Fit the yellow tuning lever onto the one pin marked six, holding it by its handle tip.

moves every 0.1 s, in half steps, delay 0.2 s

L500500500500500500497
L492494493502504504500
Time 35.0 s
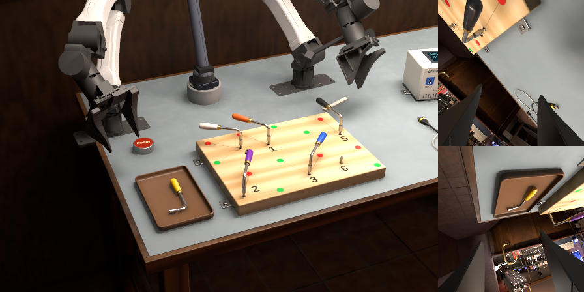C533 R443693541558560445573491567075 L586695609526567430552551568075

L481482480504512507497
L468464463506520512500
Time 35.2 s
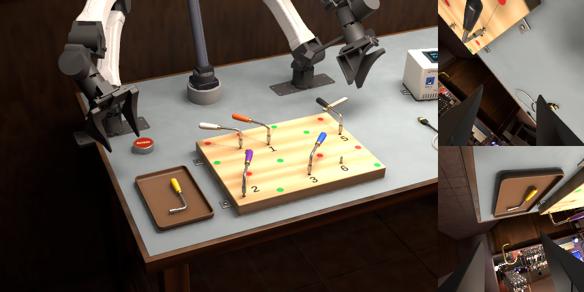C533 R443693541558560445573491567075 L586695609525567430552551568072

L455446442509526518500
L442436426511530521500
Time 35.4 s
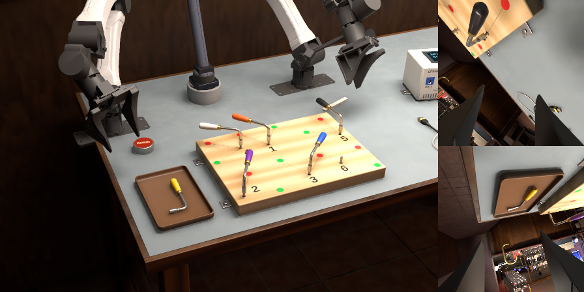C533 R443693541558560445573491567075 L584694608522569431553551568069

L432436416514532522495
L423442407515532521500
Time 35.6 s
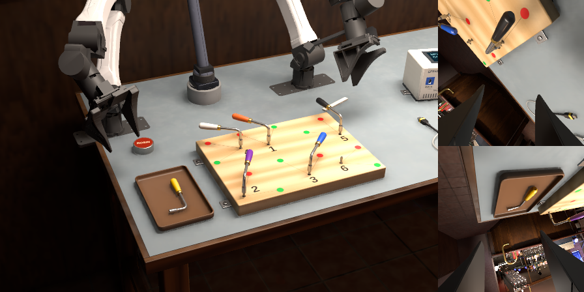C533 R443693541558560445573491567075 L581689603513572432556552565069

L419450402516530519497
L417460403517528516500
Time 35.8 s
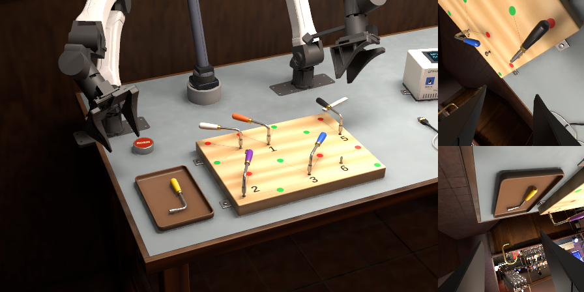C533 R443693541558560445573491567075 L573682593498576435561553559064

L417472408515524512497
L413484409514522511500
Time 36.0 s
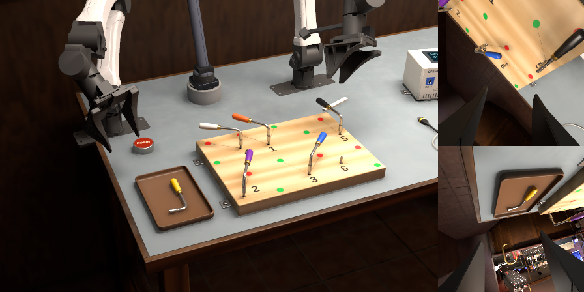C533 R443693541558560445573491567075 L565677583487578439564553556061

L406494413513520509497
L398504415513520507500
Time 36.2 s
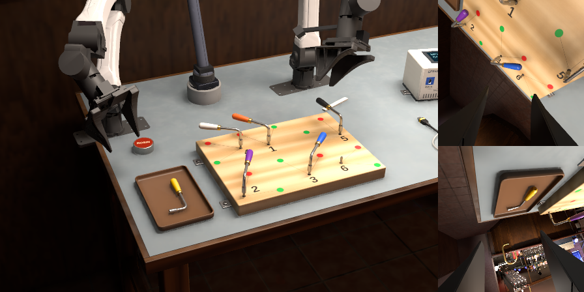C533 R443693541558560445573491567075 L559674576481580443566554553058

L394514419512518505500
L392524429511516504500
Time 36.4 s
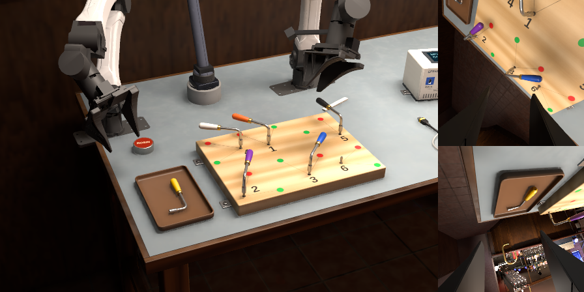C533 R443693541558560445573491567075 L548673565473581449568554549055

L390532433511514504495
L387538441510514502500
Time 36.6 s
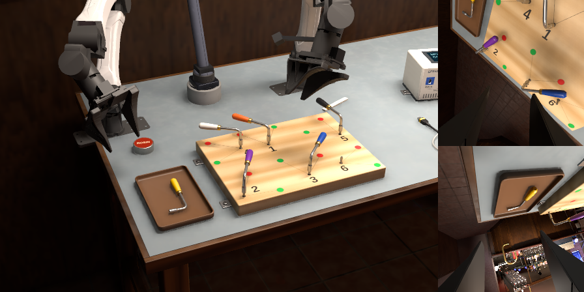C533 R443693541558560445573491567075 L538674557468582453570554546055

L388540447507512501497
L387546454505512502500
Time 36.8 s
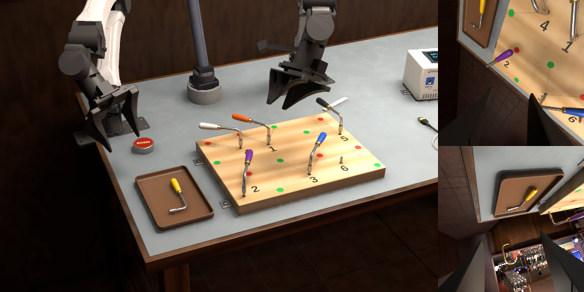C533 R443693541558560445573491567075 L527677550464583456572554544050

L386556461505512502497
L385564469503512501500
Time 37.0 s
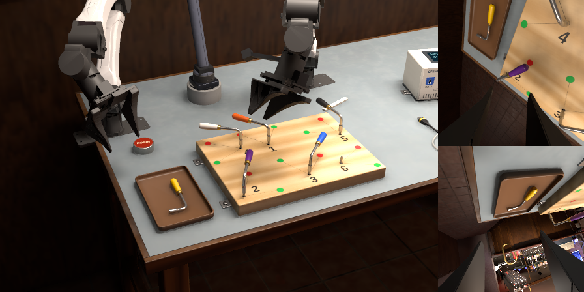C533 R443693541558560445573491567075 L518679546463583458573554541047

L383568472501510502500
L390566478499510503500
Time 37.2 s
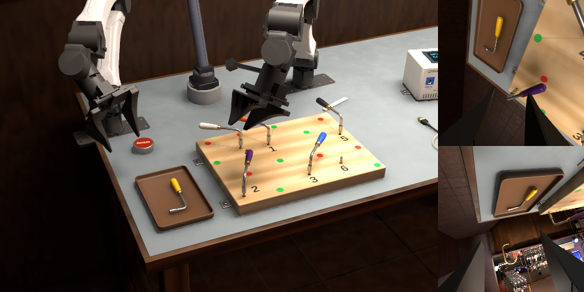C533 R443693541558560445573491567075 L504685542459583462575554538044

L402564480497508504500
L421556486496506502500
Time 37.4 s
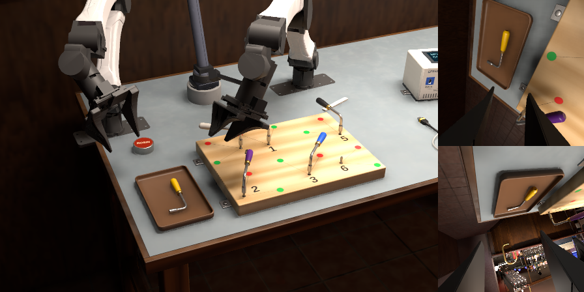C533 R443693541558560445573491567075 L493691540457583464576555535044

L432548490496504502500
L448538491496502502500
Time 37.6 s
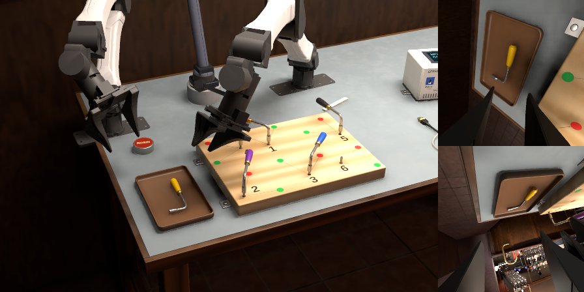C533 R443693541558560445573491567075 L485697539454582465576556532044

L465528493
L478520493497500499500
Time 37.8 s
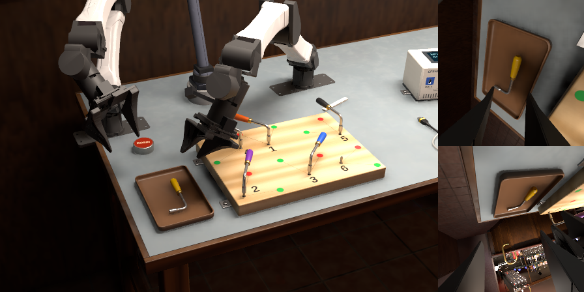C533 R443693541558560445573491567075 L479700539453581465576557531044

hold
hold
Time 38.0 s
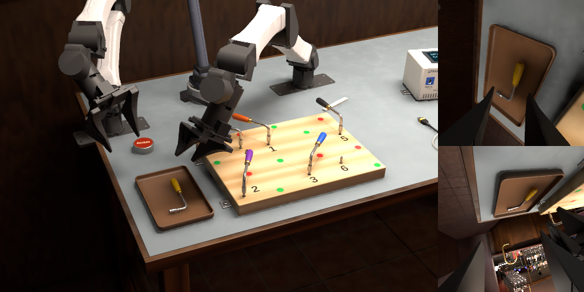C533 R443693541558560445573491567075 L476702539453581465576557530044

L494508492
L494510492
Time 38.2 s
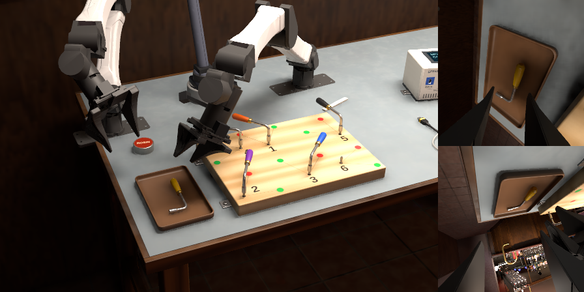C533 R443693541558560445573491567075 L476702539453581465576557530044

L495510494500500500486
L492524493
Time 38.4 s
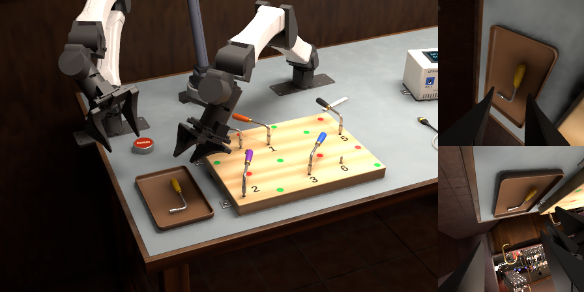C533 R443693541558560445573491567075 L476702538453581465576558530044

L484544495500502500500
L481558494501502502500
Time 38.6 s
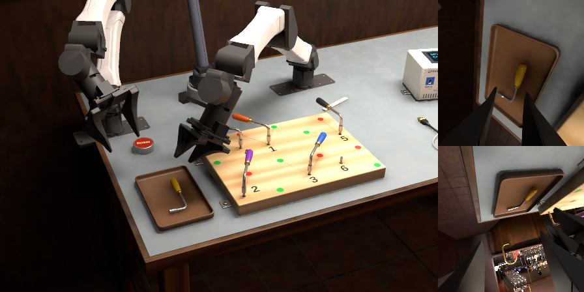C533 R443693541558560445573491567075 L476702538452580465576558529030

L479568495504504503500
L479568499
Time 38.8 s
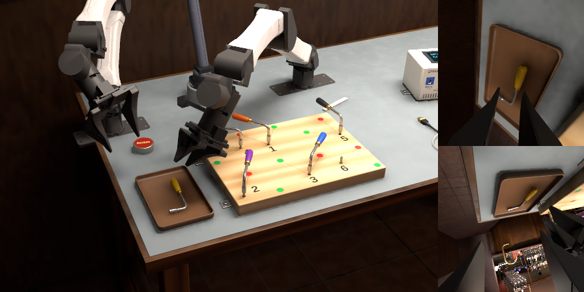C533 R443693541558560445573491567075 L475704537452580464576558529030

L481564503505502502496
L486550503
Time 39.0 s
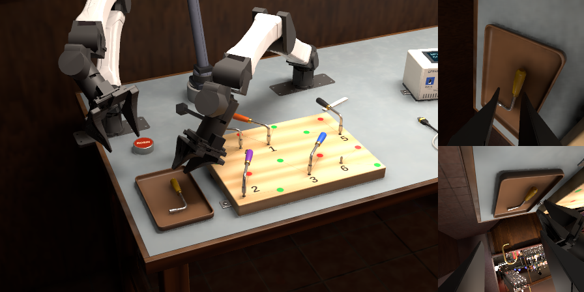C533 R443693541558560445573491567075 L473709536451580464576559528030

L488544504503502501494
L491540505
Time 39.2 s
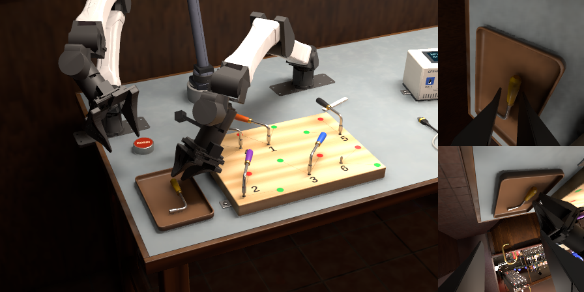C533 R443693541558560445573491567075 L472714536451580465576559528026

L492538506
hold
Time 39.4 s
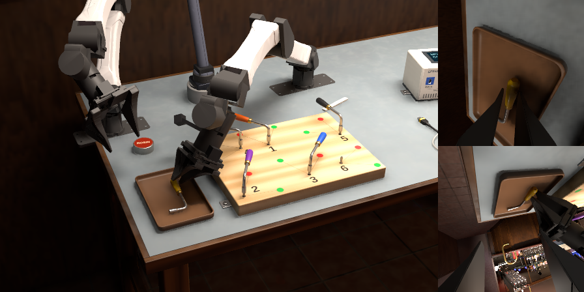C533 R443693541558560445573491567075 L471716536450579465576559527020

hold
L495526507504500500480
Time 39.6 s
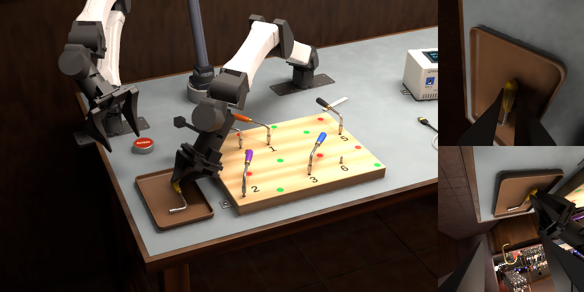C533 R443693541558560445573491567075 L471717535450579465576560527020

hold
L496528509506502499500
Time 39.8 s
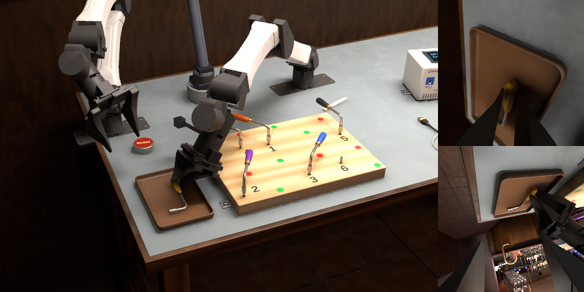C533 R443693541558560445573491567075 L471717535450579465575560527020

L496528511
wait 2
L501510511503502496500
L507490510497504495500
L521460510492506493500
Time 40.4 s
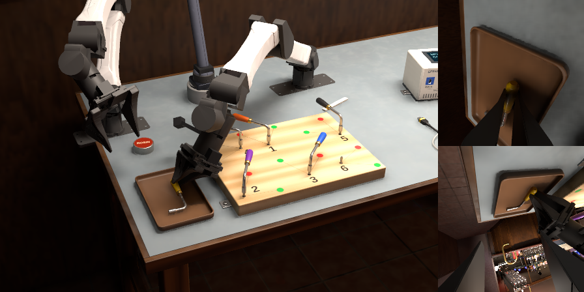C533 R443693541558560445573491567075 L471717535450579464575560527014

L534428510483508488500
L547388508470510486500
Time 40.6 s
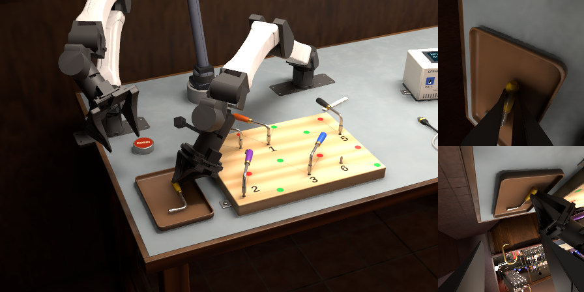C533 R443693541558560445573491567075 L472717535451579464576559526014

L565360500461512481500
L587356498458514474500
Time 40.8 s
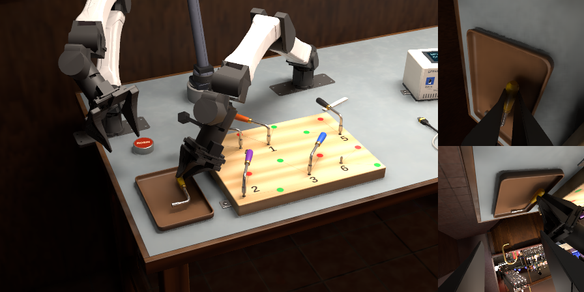C533 R443693541558560445573491567075 L475712537453580462580556521014

L603374499457514468500
L617408510460514457500
